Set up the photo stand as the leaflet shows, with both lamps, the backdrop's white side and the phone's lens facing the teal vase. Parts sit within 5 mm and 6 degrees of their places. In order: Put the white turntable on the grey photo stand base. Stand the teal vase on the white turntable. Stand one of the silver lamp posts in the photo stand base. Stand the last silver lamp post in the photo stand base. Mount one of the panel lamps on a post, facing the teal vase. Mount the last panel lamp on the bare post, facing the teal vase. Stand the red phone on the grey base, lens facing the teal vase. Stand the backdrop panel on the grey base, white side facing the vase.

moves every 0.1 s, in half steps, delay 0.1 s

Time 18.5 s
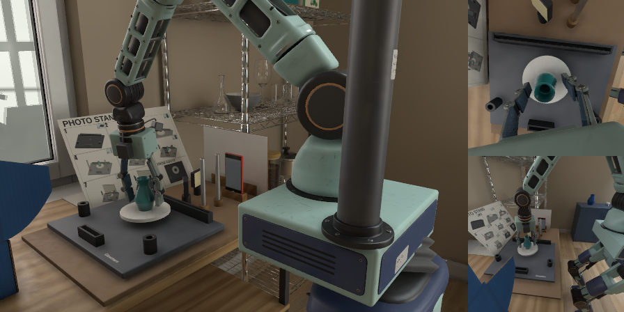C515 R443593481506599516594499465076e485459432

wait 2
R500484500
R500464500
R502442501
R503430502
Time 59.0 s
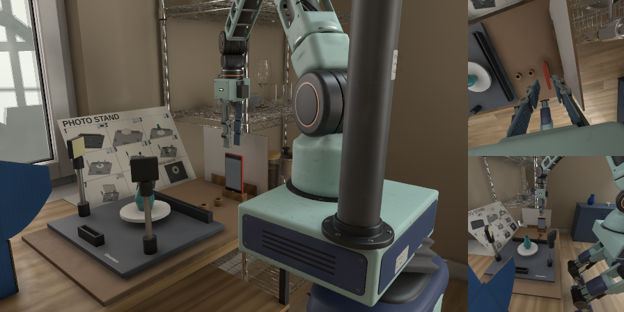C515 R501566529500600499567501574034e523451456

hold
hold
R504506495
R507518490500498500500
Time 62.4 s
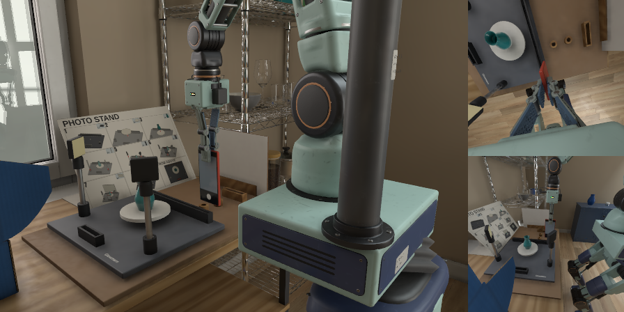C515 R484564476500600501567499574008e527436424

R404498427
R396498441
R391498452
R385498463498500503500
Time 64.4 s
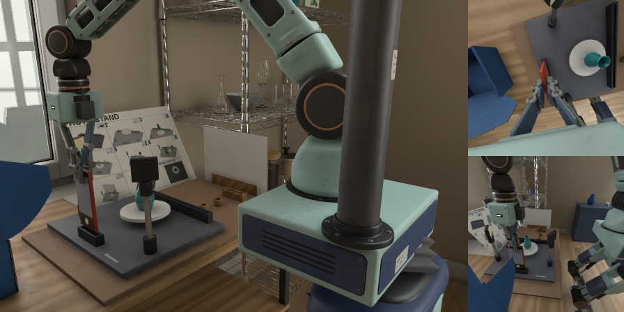C515 R417568453500600501567500574008e490454430

R501510498
R500510500
R500510500
R500512500
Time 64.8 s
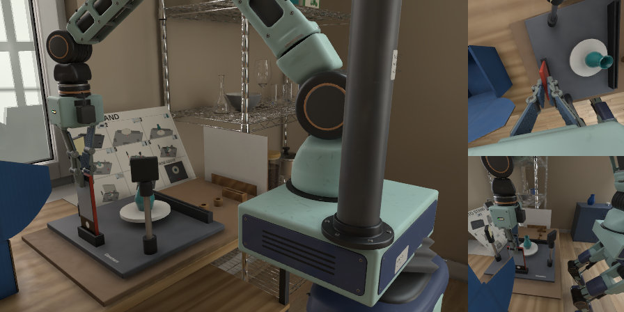C515 R417570453500600501567500574008e490454430

R500510500
R500510500
R500510500
R500510500
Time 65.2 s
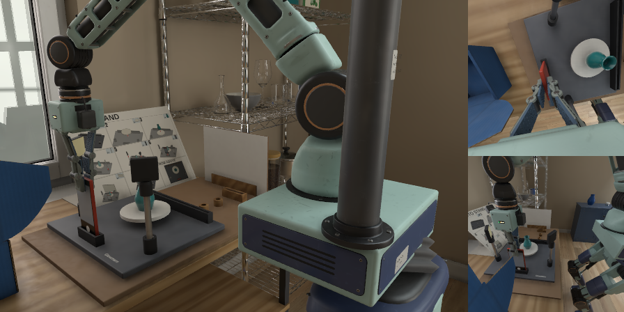C515 R417573453500600501567500574008e489455431

R500510500
R500510500
R500508500
R500504500
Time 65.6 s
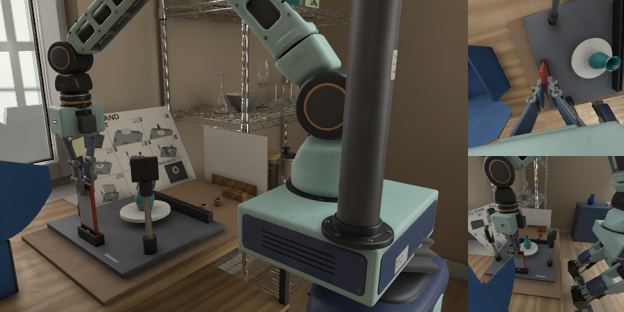C515 R417575453500600501567500574008e488456431

hold
hold
R500502500500500500525
hold
hold
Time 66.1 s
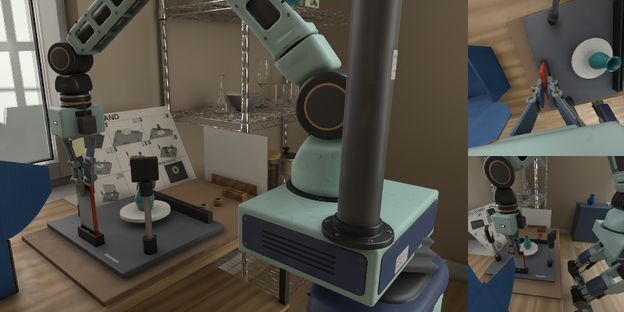C515 R417576453500600500567500574011e487456431

hold
hold
hold
hold
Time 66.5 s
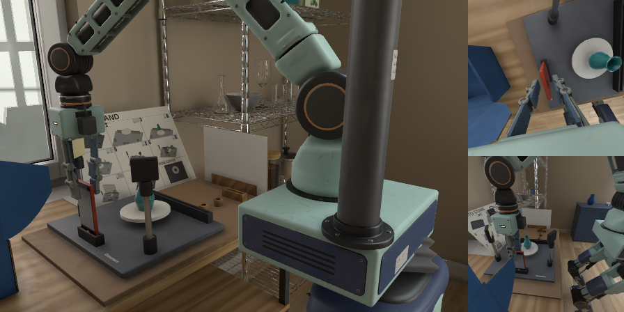C515 R417576453500600501567500574034e487457431

hold
R500484500
R502464501
R507444508
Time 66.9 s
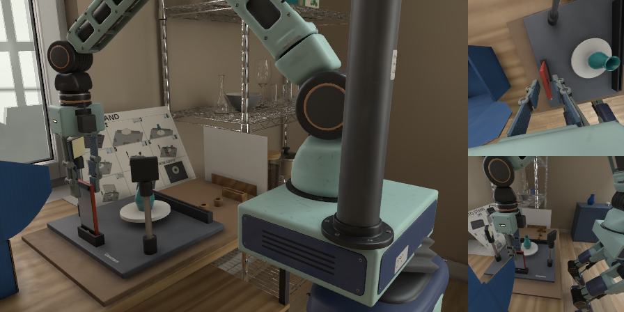C515 R417574453500600501567500574034e488456431

R517436521
R541448549
R563468576
R573482588
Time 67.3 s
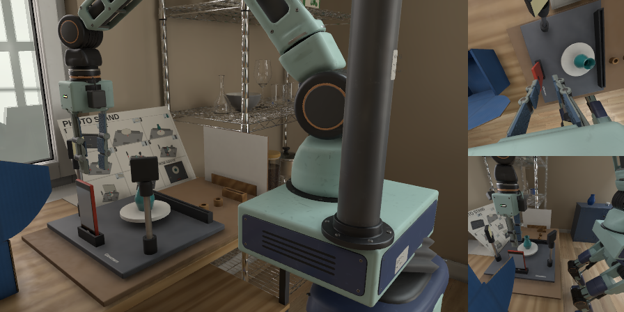C515 R424562460500600501567500574034e495451431

R573488588
R575488590
R575490590
R575490590
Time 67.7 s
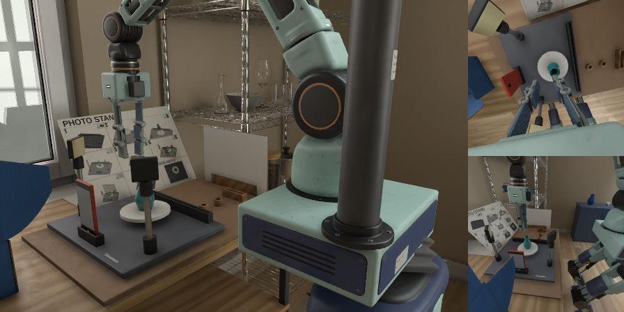C515 R440559479499600500567500574034e504447436

R575488590501500498497
R573488588
R574490591
R574490591
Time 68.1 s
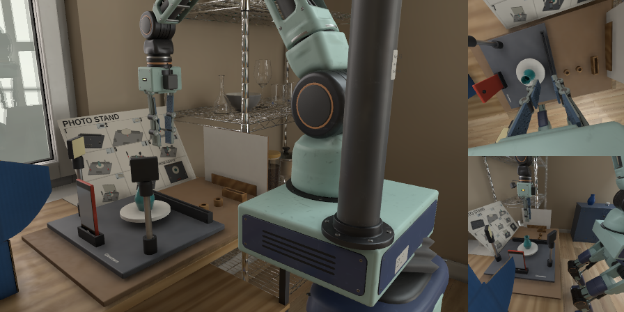C515 R457556499499600500567500574031e511447441

R577488591
R575488590
R573490588
R572490590
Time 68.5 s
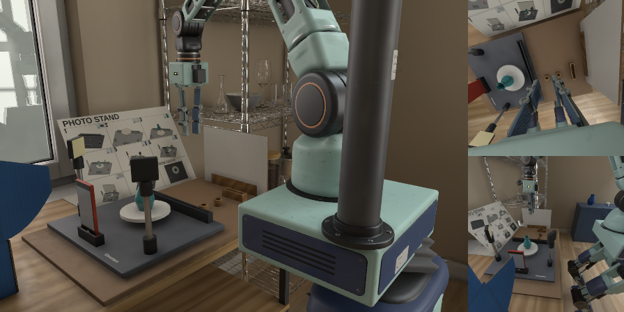C515 R473554518500600500567500574031e516448449

R573488588
R575488590
R575490590
R568496582
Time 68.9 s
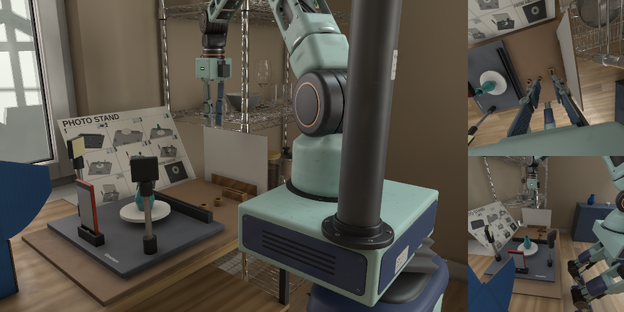C515 R489551537500600500567501574031e521453458

R560500573
R541508551
R525514529
R510512513
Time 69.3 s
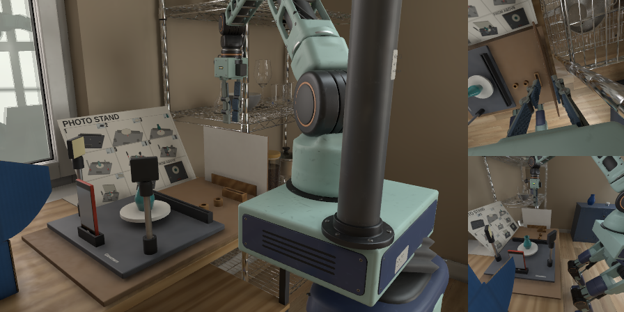C515 R501552551500600499567501574031e524461468

hold
hold
hold
R500508490
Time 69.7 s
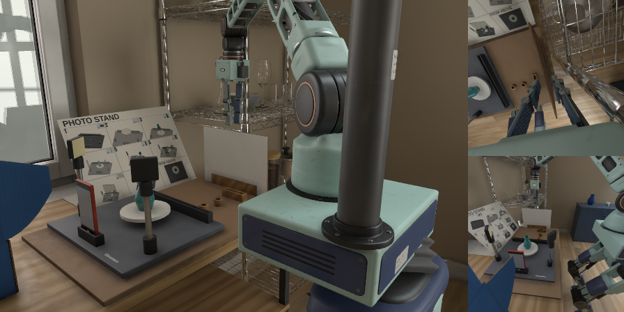C515 R502553552500600500567500574031e525462469

R500518480
R501532483
R499542494500500500487
R500542500
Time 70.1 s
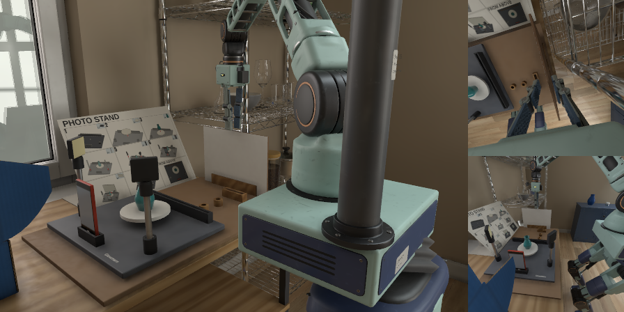C515 R502558549500600500567500574031e525460468

R500530500
R500514500e508504506
hold
hold
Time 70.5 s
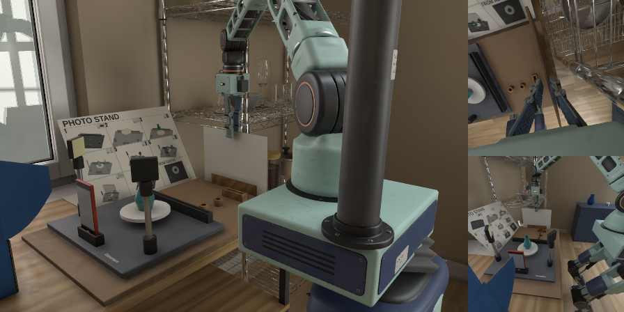C515 R502564549500600500567500574018e525462470

R498500499500500500483
hold
hold
hold
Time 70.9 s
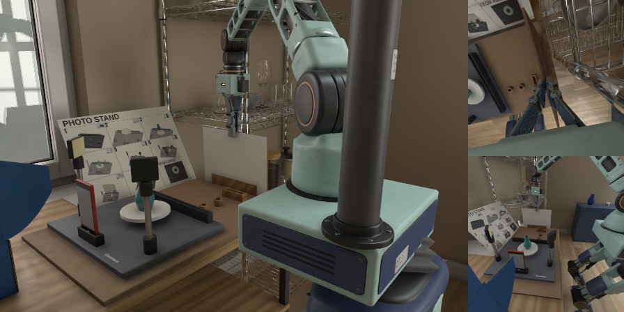C515 R502564550500600501567499574005e525462470

hold
hold
R498476496
R498452496
R496420495
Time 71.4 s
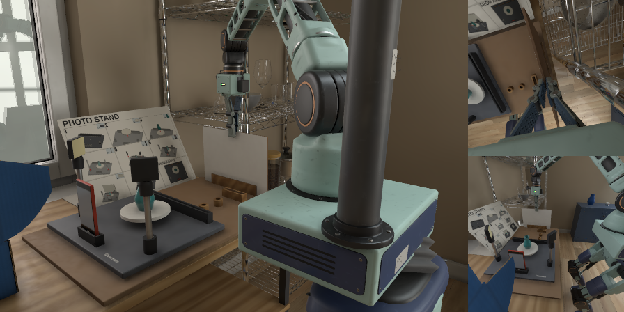C515 R502564550500600500567500574005e525462470

R492416491
R466448462
R437478427
R420492407502500501500
